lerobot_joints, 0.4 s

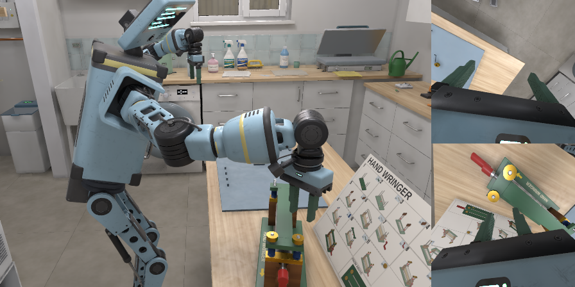R joints 75 84 -41 58 -101 102 131, 352 -749 227, 0 0 -100, -35 94 0, 39. L joints 123 63 -79 117 -72 108 -122, 388 304 335, 0 1 -100, 0 100 1, 110. Torso joints 470. Base. Camera -57 -1338 689, 29 88 -38, 95 -32 -1
{"right_j1.pos": 75.4, "right_j2.pos": 83.8, "right_j3.pos": -41.3, "right_j4.pos": 58.3, "right_j5.pos": -101.3, "right_j6.pos": 101.6, "right_j7.pos": 131.2, "right_grip.pos": 35, "left_j1.pos": 122.5, "left_j2.pos": 62.6, "left_j3.pos": -78.6, "left_j4.pos": 117.4, "left_j5.pos": -72.3, "left_j6.pos": 108.4, "left_j7.pos": -121.8, "left_grip.pos": 100, "t1.pos": 469.7, "forward.pos": 0.0, "left.pos": 0.0, "turn_left.pos": 0.0}

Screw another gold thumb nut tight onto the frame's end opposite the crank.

{"right_j1.pos": 81.7, "right_j2.pos": 77.1, "right_j3.pos": -40.2, "right_j4.pos": 64.9, "right_j5.pos": -105.9, "right_j6.pos": 108.7, "right_j7.pos": 108.6, "right_grip.pos": 36, "left_j1.pos": 122.5, "left_j2.pos": 62.6, "left_j3.pos": -78.6, "left_j4.pos": 117.4, "left_j5.pos": -72.3, "left_j6.pos": 108.4, "left_j7.pos": -121.8, "left_grip.pos": 100, "t1.pos": 469.8, "forward.pos": 0.0, "left.pos": 0.1, "turn_left.pos": 0.0}
